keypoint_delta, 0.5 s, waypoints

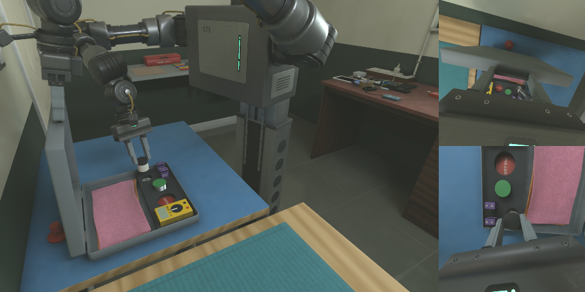R -252 438 703, 21 95 -23, -73 0 -68, 35. L -349 202 529, -20 97 -11, -46 0 89, 70. Base. Camera 1329, 0 49 87, 100 0 0

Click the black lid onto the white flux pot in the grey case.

R503543496475500476525501523 L499501500505501492496500509
